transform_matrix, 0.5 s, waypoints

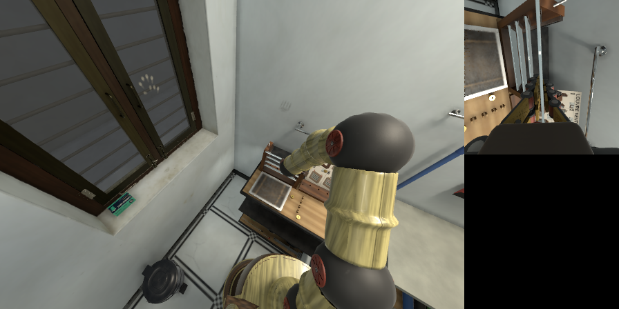R 670 -4 306, 67 -21 -71, 66 -25 70, 5. Base. Camera 54 210 1055, 62 14 -77, 22 -97 0
matrix: 0.324 0.664 0.674 0.670 0.946 -0.251 -0.207 -0.004 0.031 0.705 -0.709 0.306; gripper: 0.005
base: 0.000 0.000 0.000

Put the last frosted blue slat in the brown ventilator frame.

matrix: 0.324 0.662 0.676 0.676 0.946 -0.252 -0.206 -0.009 0.034 0.706 -0.708 0.299; gripper: 0.000
